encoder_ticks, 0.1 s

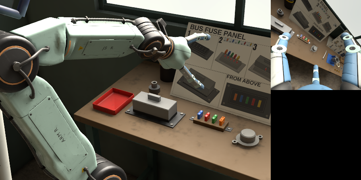R joints 37 -34 133 33 21 47, 334 -197 338, 71 -38 -59, -34 -92 17, 142, tips 0 -82 147, 71 41 147, -71 41 147. Torso joints 158. Base. Camera -703 -264 866, 84 19 -51, 18 -98 -6
2472,1659,3563,2424,2284,2578,142,0,-82,147,71,41,147,-71,41,147,158,0,0,2048

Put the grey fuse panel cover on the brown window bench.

2460,1679,3548,2410,2303,2616,131,0,-70,147,61,35,147,-61,35,147,158,0,0,2048
